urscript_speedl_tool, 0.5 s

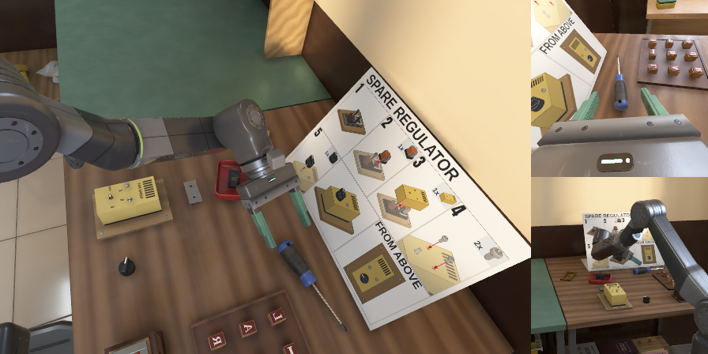R 113 545 268, 47 57 -67, -82 0 -57, 76. Camera 1363, 10 81 58, 99 -12 0

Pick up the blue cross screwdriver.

speedl(in_tool([-0.042, 0.001, 0.094, 0.01, 0.00, -0.01]), a=5)
rq_move(124)
